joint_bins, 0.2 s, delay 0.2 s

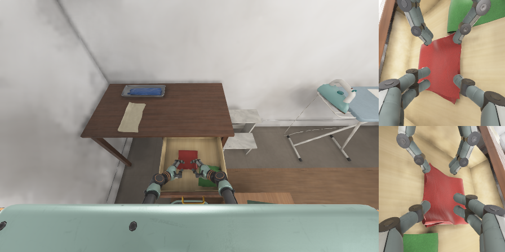R joints -11 -8 65 65 -37 -68, 394 -31 732, 51 62 -60, 75 1 66, 38, tips 0 -28 146, 12 27 147, -12 27 147. L joints -15 -8 71 56 -31 -60, 392 52 731, 57 -50 -66, -76 -1 -65, 38, tips 0 28 145, 12 -27 146, -12 -27 147. Torso joints 844. Base. Head 0 55. Camera 123 -6 1601, 57 0 -82, 0 -100 0

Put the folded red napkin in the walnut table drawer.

119 126 147 116 122 141 79 128 128 128 128 128 128 128 128 128 119 127 147 116 121 140 78 128 129 128 128 128 128 128 128 128 128 128 128 128 128 128
